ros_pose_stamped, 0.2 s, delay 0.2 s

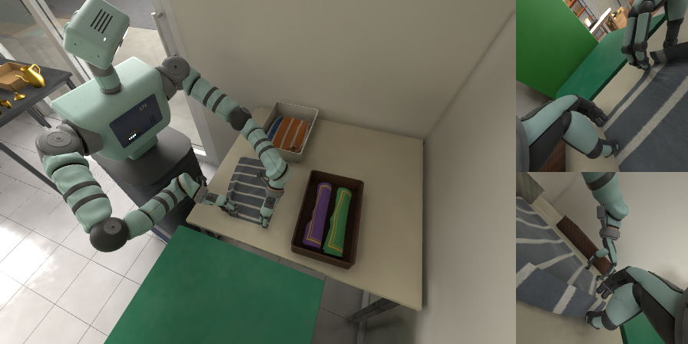R 498 -10 22, 45 10 -89, 87 19 46, 32, tips 13 17 104, 18 62 105, 4 62 105. L 630 39 14, 0 -3 -100, -21 98 -3, 34, tips 13 -16 104, 18 -63 105, 4 -62 105. Base. Camera 879 -287 838, -39 47 -79, 82 56 -7
right_pose: {position: {x: 0.4983, y: -0.0104, z: 0.0223}, orientation: {x: 0.609, y: 0.757, z: 0.185, w: 0.148}}
right_gripper: {position: 0.0325}
right_thumb: {thumb_x: 0.0127, thumb_y: 0.0170, thumb_z: 0.1042}
right_index: {index_x: 0.0176, index_y: 0.0622, index_z: 0.1051}
right_middle: {middle_x: 0.0039, middle_y: 0.0619, middle_z: 0.1053}
left_pose: {position: {x: 0.6297, y: 0.0394, z: 0.0138}, orientation: {x: -0.104, y: 0.994, z: -0.013, w: 0.001}}
left_gripper: {position: 0.0340}
left_thumb: {thumb_x: 0.0126, thumb_y: -0.0159, thumb_z: 0.1044}
left_index: {index_x: 0.0178, index_y: -0.0626, index_z: 0.1053}
left_middle: {middle_x: 0.0036, middle_y: -0.0624, middle_z: 0.1051}
base: {forward: 0.0000, left: 0.0000, turn_left: 0.000}

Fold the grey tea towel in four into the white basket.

right_pose: {position: {x: 0.4971, y: -0.0103, z: 0.0173}, orientation: {x: 0.622, y: 0.772, z: 0.104, w: 0.082}}
right_gripper: {position: 0.0141}
right_thumb: {thumb_x: 0.0137, thumb_y: 0.0325, thumb_z: 0.1011}
right_index: {index_x: 0.0176, index_y: 0.0507, index_z: 0.1032}
right_middle: {middle_x: 0.0039, middle_y: 0.0548, middle_z: 0.1033}
left_pose: {position: {x: 0.6299, y: 0.0395, z: 0.0130}, orientation: {x: -0.104, y: 0.994, z: -0.014, w: 0.001}}
left_index: {index_x: 0.0178, index_y: -0.0636, index_z: 0.1053}
left_middle: {middle_x: 0.0037, middle_y: -0.0624, middle_z: 0.1051}
base: {forward: 0.0002, left: 0.0000, turn_left: 0.000}
